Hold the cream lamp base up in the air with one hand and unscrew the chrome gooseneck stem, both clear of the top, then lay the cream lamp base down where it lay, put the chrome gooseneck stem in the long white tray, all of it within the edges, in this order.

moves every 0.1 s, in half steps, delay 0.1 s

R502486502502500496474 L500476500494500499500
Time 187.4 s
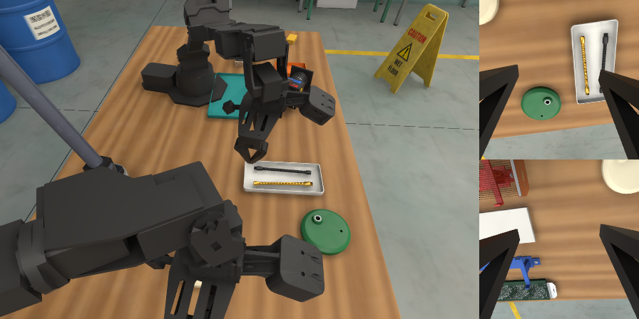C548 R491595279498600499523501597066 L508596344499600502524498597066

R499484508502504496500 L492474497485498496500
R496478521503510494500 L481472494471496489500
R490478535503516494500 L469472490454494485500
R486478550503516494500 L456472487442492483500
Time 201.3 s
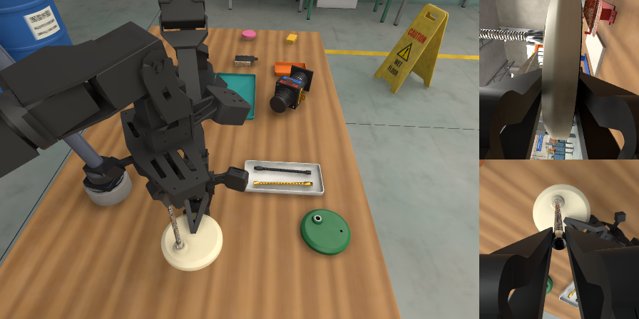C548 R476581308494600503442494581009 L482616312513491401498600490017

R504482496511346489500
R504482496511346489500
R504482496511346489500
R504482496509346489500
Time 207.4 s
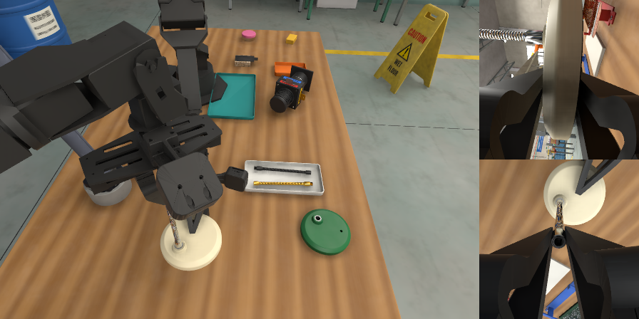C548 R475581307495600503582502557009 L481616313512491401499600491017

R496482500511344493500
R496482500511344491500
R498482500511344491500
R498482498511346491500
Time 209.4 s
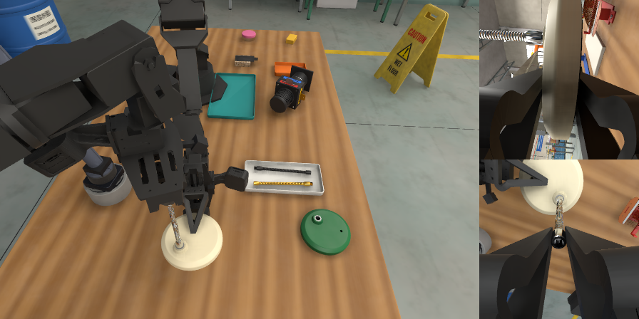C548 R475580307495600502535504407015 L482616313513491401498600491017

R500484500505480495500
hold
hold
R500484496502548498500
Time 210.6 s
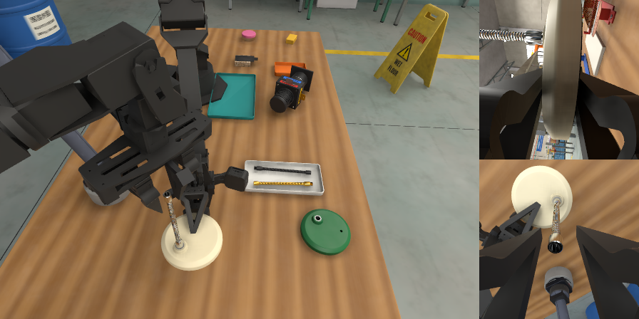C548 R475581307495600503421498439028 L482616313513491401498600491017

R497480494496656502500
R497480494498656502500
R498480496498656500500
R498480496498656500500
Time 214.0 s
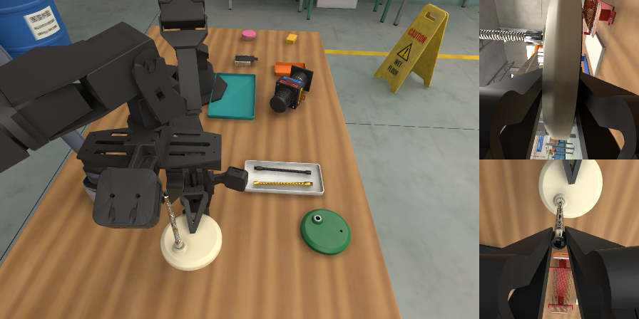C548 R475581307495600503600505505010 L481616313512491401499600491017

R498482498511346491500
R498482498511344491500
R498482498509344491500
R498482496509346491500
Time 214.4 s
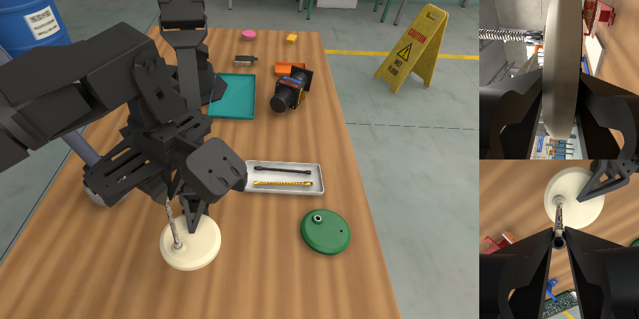C548 R475581307495600503558500581009 L481616313512491401499600491017

R500482496509346491500
R500482496509346491500
R500482496509346491500
R500482496509346491500
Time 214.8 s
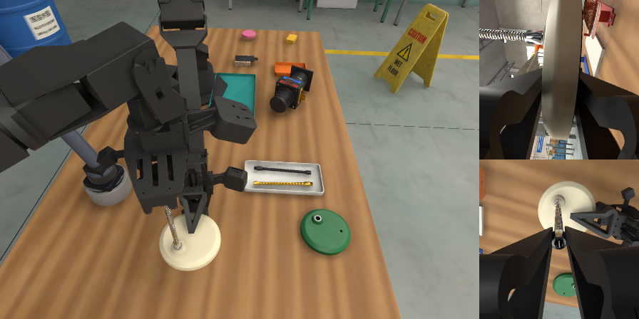C548 R475581307495600503473495596010 L481616313512491401499600491017

R501482494509346491500
R501484494509346491500
R502484496509348491500
R502482496509348491500
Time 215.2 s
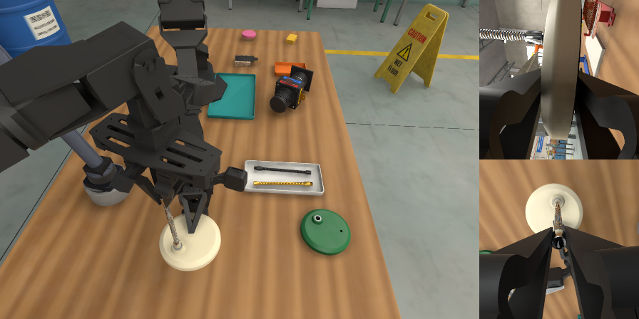C548 R475581307495600503408494538010 L481616313512491401499600491017

R502484496509348491500
R504484496509346491500
R504484496509346489500
R504484496509346489500
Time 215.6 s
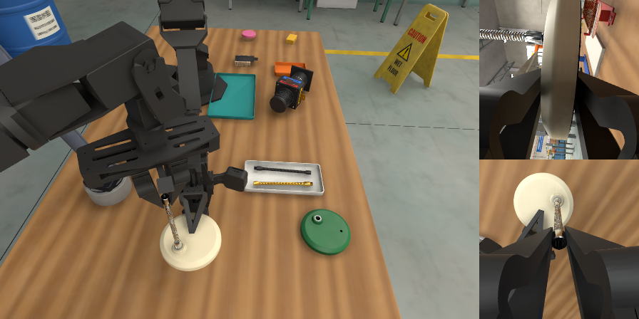C548 R475581307494600503412497452010 L481616313512491401498600491017

R504484496509346489500
R502484498509346491500
R502484498511346491500
R500484498509354491518
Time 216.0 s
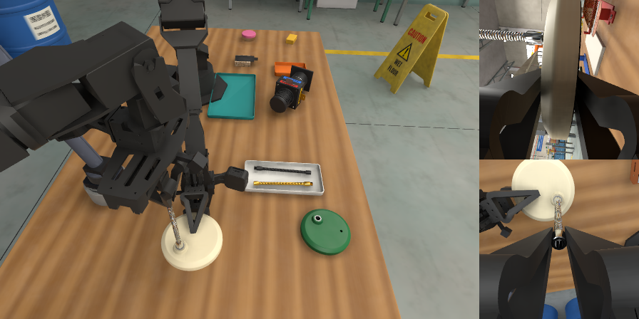C548 R475581307495600502483501402010 L482616313513491401498600491017

R500484498509394493500
R500484498
hold
hold
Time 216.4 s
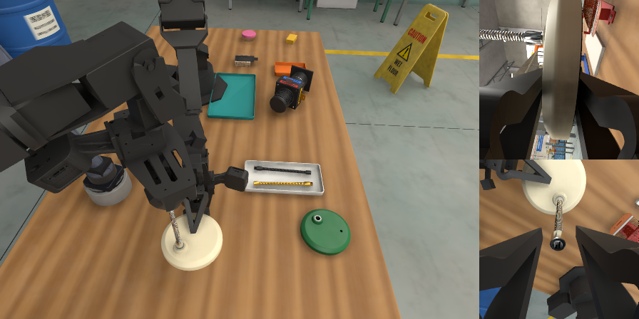C548 R475581307495600503547504412027 L482616313513491401498600491017

R500484498504498496500
hold
hold
R500482496502548498500
R497482494500598500500
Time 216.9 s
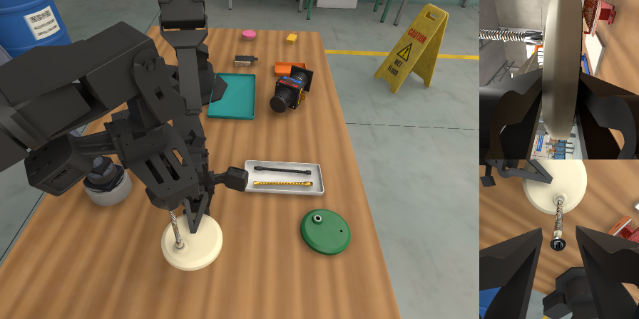C548 R475581307495600503548505413028 L482616313513491401498600491017

R495480495498640502500
R495480493498652502500
R493480493496654502500
R493478491498654502500
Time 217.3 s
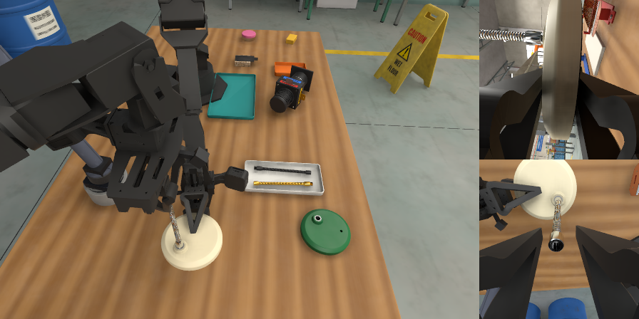C548 R475581307495600503475501403028 L482616313513491401498600491017

R493478491498656502500
R493478493498656502500
R495480495498656502500
R495480495498656502500
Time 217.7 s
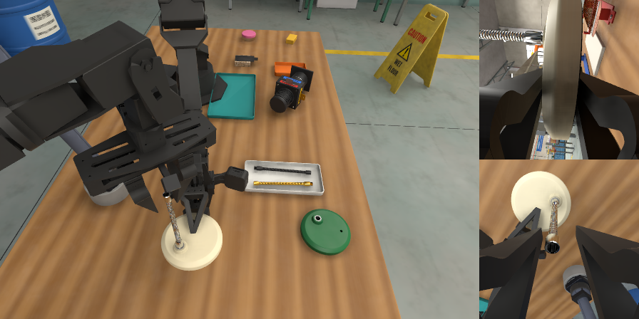C548 R474580307495600503409496459028 L482616313513491401498600491017

R495480495496656502500
R497480494498654502500
R498480496498654502500
R500482496498654500500
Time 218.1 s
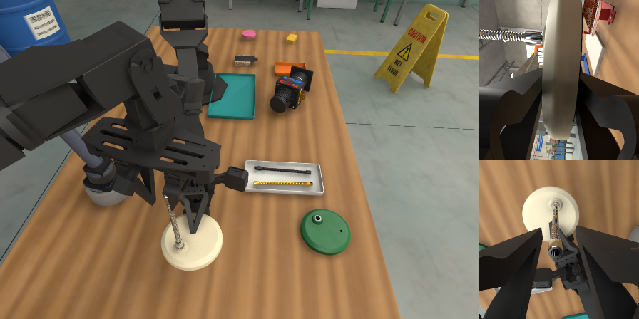C548 R474580307495600503411494546028 L482616313513491401498600491017

R500482498498656500500
R500482498498656500500
R500482498498656502500
R500482498498656502500
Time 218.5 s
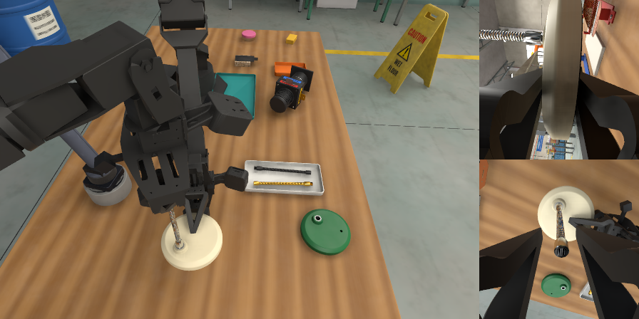C548 R474580307495600503480496598028 L482616313513491401498600491017

R500482500498656502500
R500482500498656502500
R500484500498656502500
R500484500498656500500
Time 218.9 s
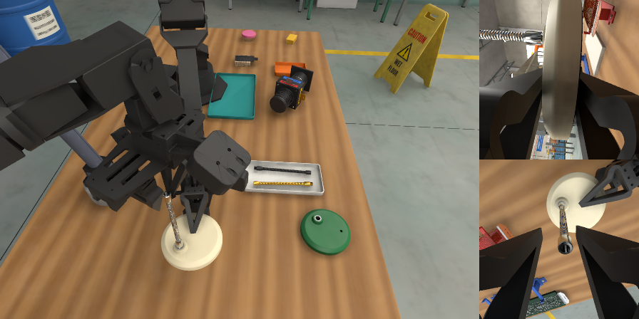C548 R474580307495600503565501576028 L482616313513491401498600491017

R500484498498656500500
R500482498498654502500
R498482498498654502500
R498482498498646502500
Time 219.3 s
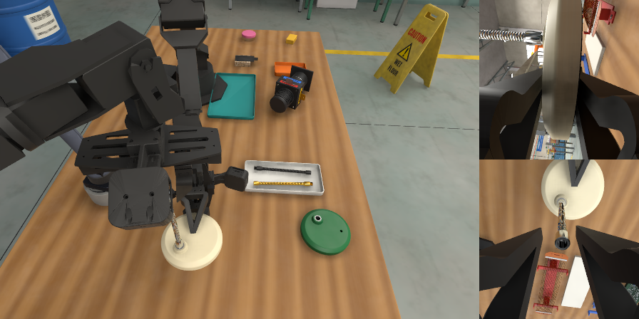C548 R475580307496600503600504497028 L482616313513491401498600491017

R498482498500606500500
hold
hold
hold
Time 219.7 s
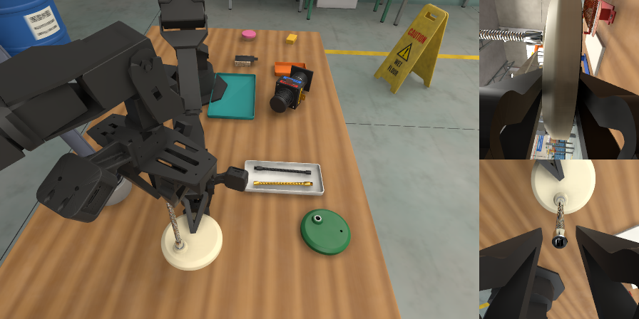C548 R475580307496600503583505444028 L482616313513491401498600491017

R498482498504502496472
hold
hold
hold
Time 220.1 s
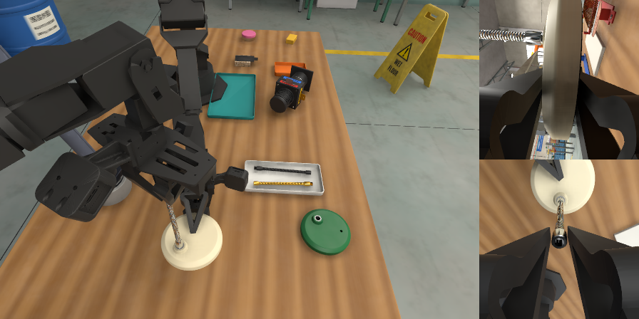C548 R475580307496600503582505443011 L482616313513491401498600491017

hold
hold
R498482498504474496500
R498482498505428493500
R498482498507382491500
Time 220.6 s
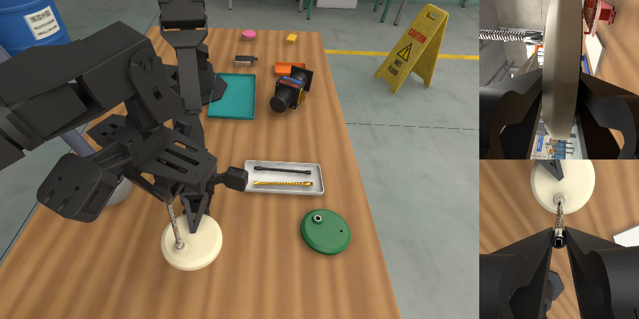C548 R475580307496600503586505449009 L481616313512491401499600491017

R498482500509356491500
R498482500509348491500
R498482500509346491500
R498484500511344491500
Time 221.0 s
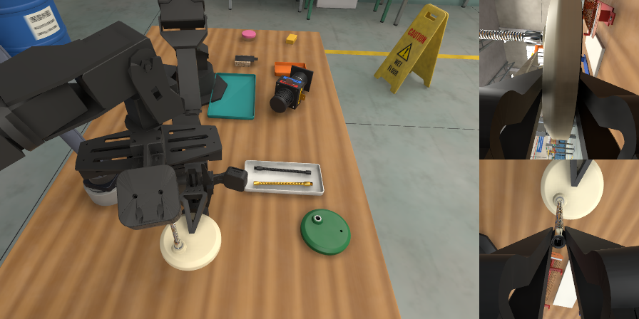C548 R475580307496600503596503526009 L481616313512491401499600491017

R498484500511344491500
R498484500509344491500
R498484498509346491500
R498484498509346491500
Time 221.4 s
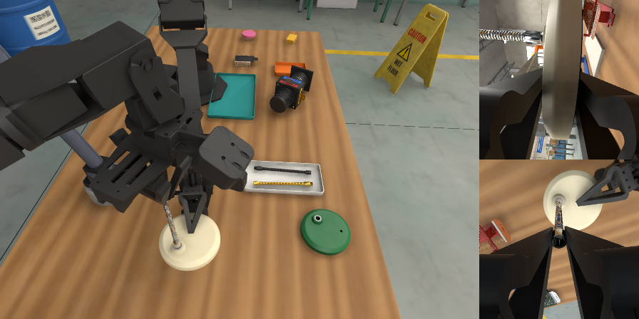C548 R475580307496600503539498592009 L481616313512491401499600491017

R498484498509346491500
R498484496509346491500
R500482496507346491500
R500482496507346491500
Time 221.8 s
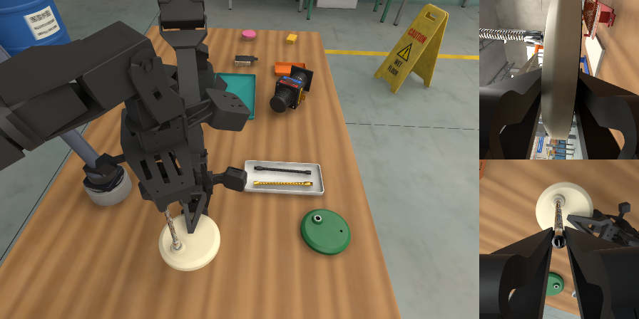C548 R475580307496600504453495588009 L481616313512491401499600491017

R500482496507346489500
R502482496507346489500
R502482496509346489500
R502482496509346489500
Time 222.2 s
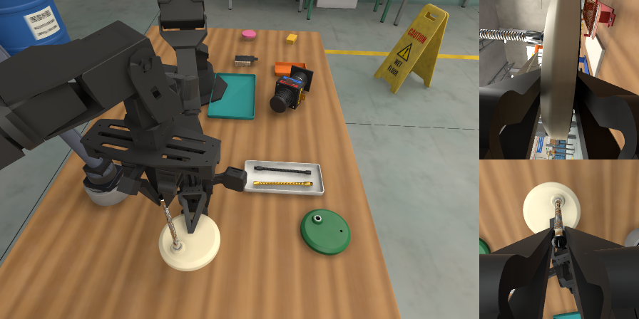C548 R474580307495600503402495518009 L481616313512491401499600491017

R502482496509346491500
R502482496509346489500
R502482496509346489500
R502484498509346489500
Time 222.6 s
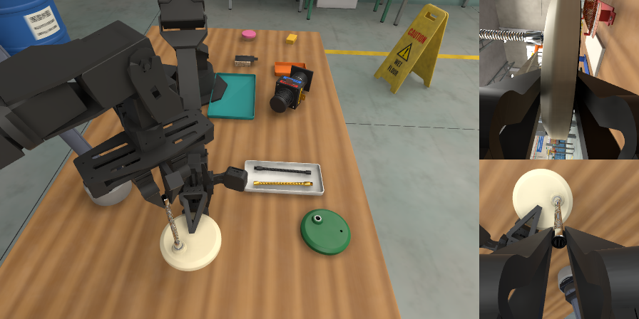C548 R474580307495600503425498434009 L481616313512491401499600491017

R502484498509346489500
R502484498509346489500
R502484498509346491500
R502484498507372491519
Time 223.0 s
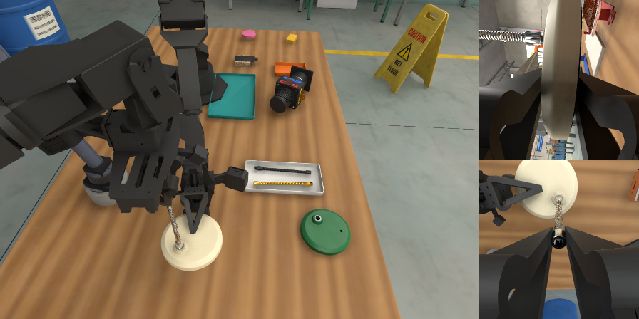C548 R475580307496600503504503400009 L482616313513491401499600491017

R502484498505420493500
hold
hold
hold
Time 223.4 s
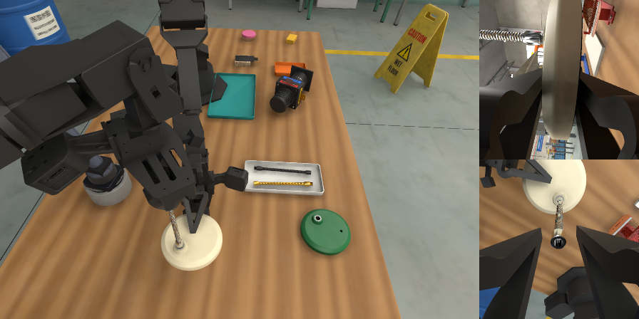C548 R475580307496600503548504412028 L482616313513491401499600491017

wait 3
R500484498502548498500
R500482496500598500500
R497482494500638502500
R497482494498652502500
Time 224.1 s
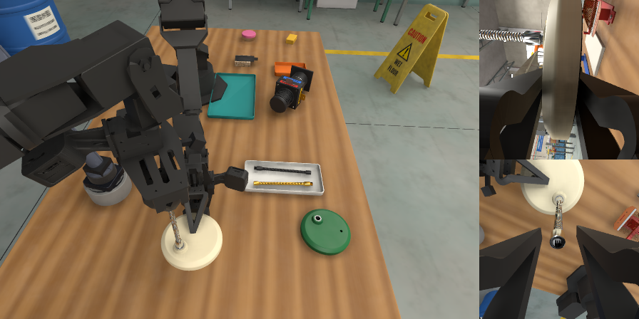C548 R475580307496600503528504404028 L482616313513491401499600491017

R497480492498654502500
R497480490498656502500
R497480490498654502500
R497480490498656502500
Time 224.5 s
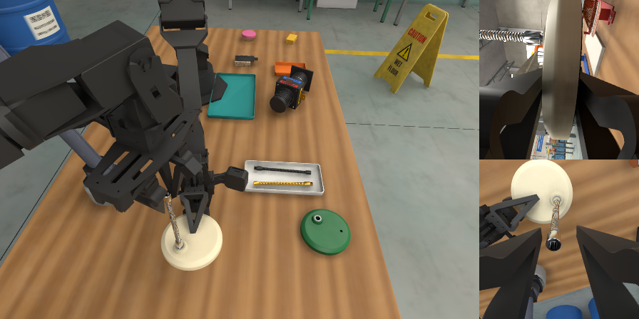C548 R474580307496600503444500417028 L481616313513491401499600491017

R497480492498656502500
R495480493498656502500
R495480495500656502500
R495480495500656502500
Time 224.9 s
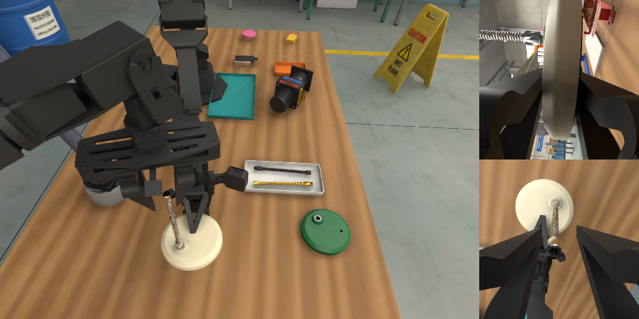C548 R475580306496600502400496492028 L481616313512491401499600491017

R498480496500656502500
R498482496498654502500
R500482496498654502500
R500482498498656502500
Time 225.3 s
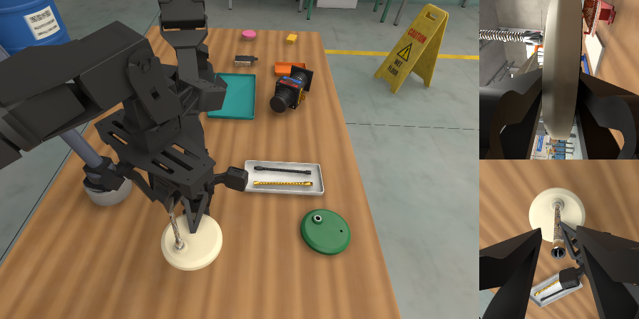C548 R474580306495600503432495573028 L481616313512491401499600491017

R500482500498656502500
R500482500498656502500
R500482500498654502500
R500482500500654500500
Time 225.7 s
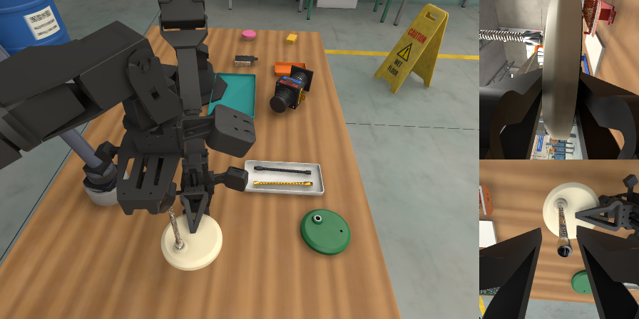C548 R474580306495600503515498599028 L481616313512491401499600491017

R500484500500654500500
R500484500498654500500
R498484498498654502500
R496482498498654502500
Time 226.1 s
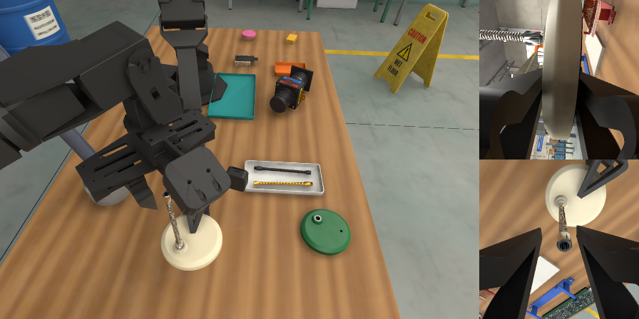C548 R475580307496600503586501550028 L481616313512491401499600491017

R496482498498654502500
R496482498498646502500
R496482500500604500500
R498482500502556498500
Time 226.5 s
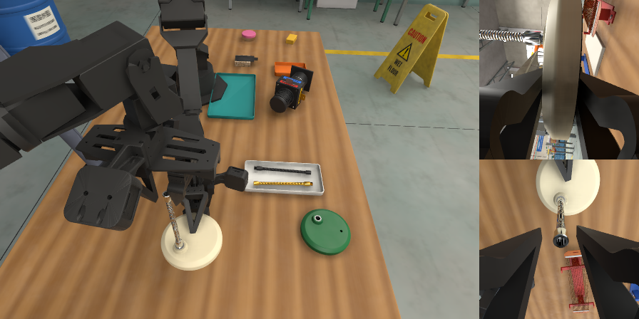C548 R475580306496600503593505465028 L481616313512491401499600491017

hold
hold
R498482500504502496472
hold
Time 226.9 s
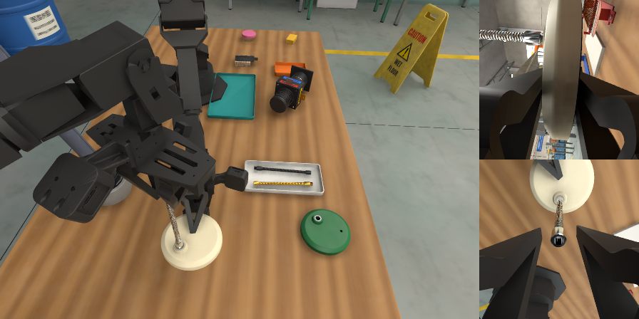C548 R475580306496600503582505443028 L481616313512491401499600491017

hold
hold
hold
hold
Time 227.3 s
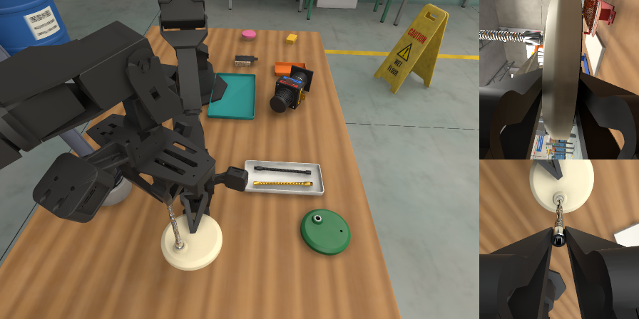C548 R475580306496600503582505443010 L481616313512491401499600491017

R498484500505474495500
R498484500507426493500
R498484500507380491500
R498484500509356491500
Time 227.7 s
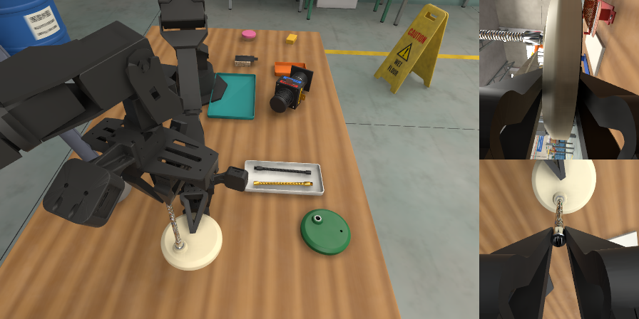C548 R475580306496600503593504463009 L481616313512491401499600491017

R496484500509348491500
R496484500509346491500
R496484500509344491500
R498484500509344491500
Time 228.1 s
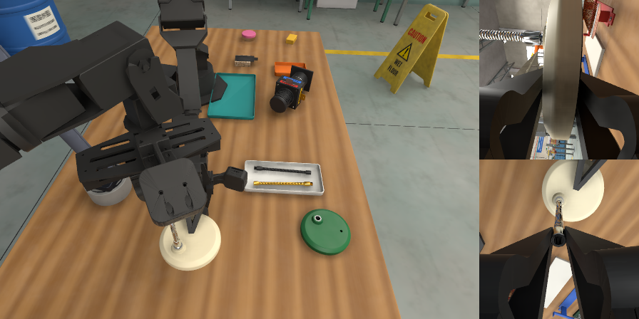C548 R475580307497600503588502547009 L481616313512491401499600491017

R498484498509344491500
R498484498507346491500
R498484498507346491500
R498484496507346491500
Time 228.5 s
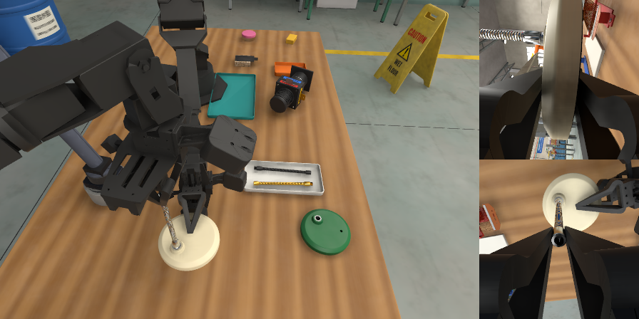C548 R475580307496600504518497598009 L480616313511491401499600491017

R498484496507346491500
R500484496507346491500
R500484496507346491500
R499484494507346491500
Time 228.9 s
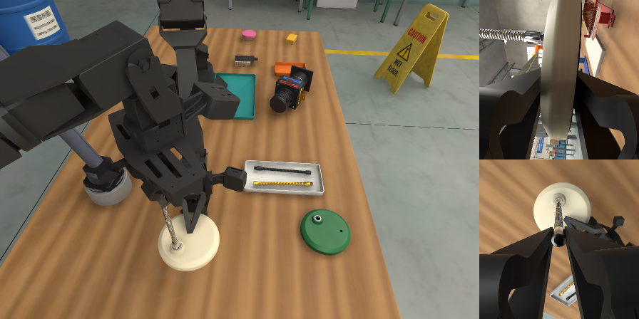C548 R475580307496600504434495575009 L480616313511491401499600491017

R499484494507346491500
R501484494507346491500
R502484496507346489500
R502484496507346489500
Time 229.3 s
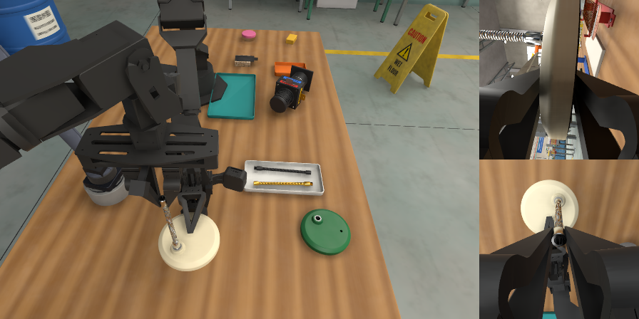C548 R474580307496600504400496495009 L480616313512491401499600491017

R502484496507346489500
R502482496507346489500
R500482498507346489500
R500482498507346491500
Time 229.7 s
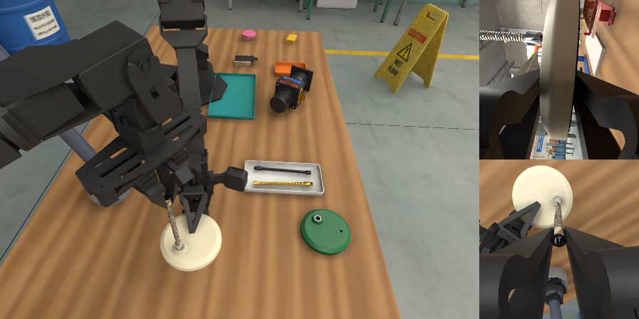C548 R475580307496600503441500419009 L481616313512491401498600491017

R500482498507346491500
R500482500509344491500
R500484500507372491519
R502484500507420493500
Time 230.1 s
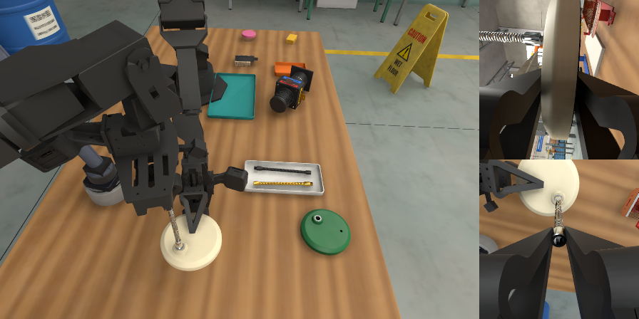C548 R474580306496600503526503404010 L481616313512491401498600491017

hold
hold
hold
hold
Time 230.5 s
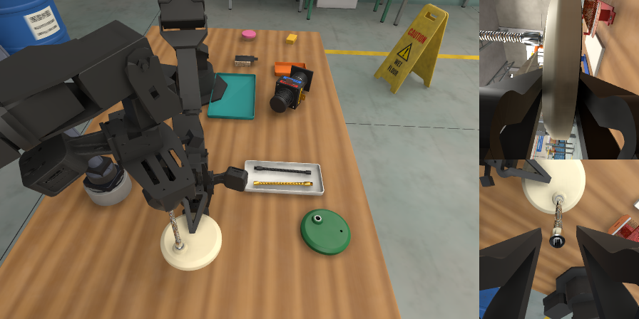C548 R474580307496600503548504412028 L481616313512491401498600491017

R500482498504548498500
R500480498502598500500
R498478498500638500500
R498476496500652502500
R498474496500654502500
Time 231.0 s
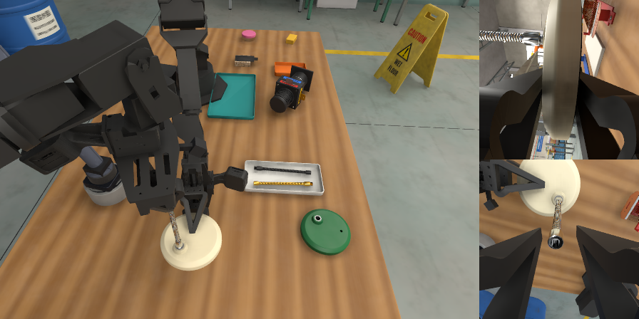C548 R475580307496600503508503400028 L481616313512491401498600491017

R498472496500654500500
R498472498500656500500
R498472498502656500500
R498472500502654500500
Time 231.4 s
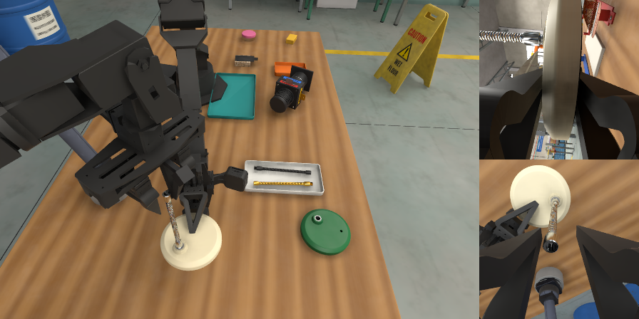C548 R474580306496600502427498432028 L481616313512491401498600491017

R498474500502654500500
R498474498502654500500
R498474498502656500500
R498474500502656500500
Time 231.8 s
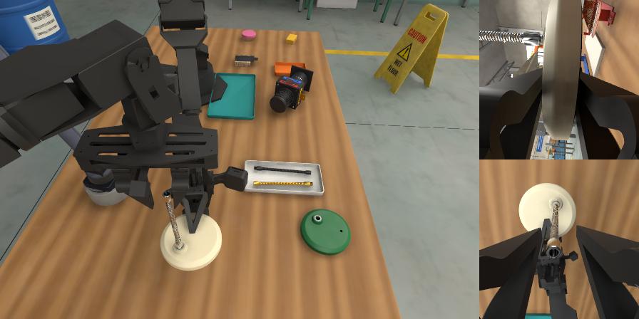C548 R474580306496600502401496514028 L481616313512491401498600491017

R498476500502656502500
R498478500502654502500
R498480500500654502500
R500482500500654502500
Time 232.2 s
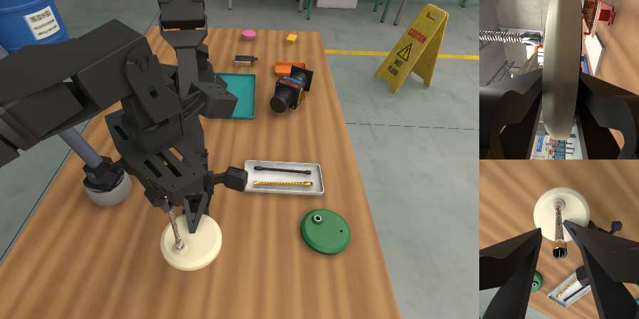C548 R474580306496600503449495586028 L481616313512491401498600491017

R500484500500656502500
R500484500500656502500
R500484498498656502500
R500484498498654502500
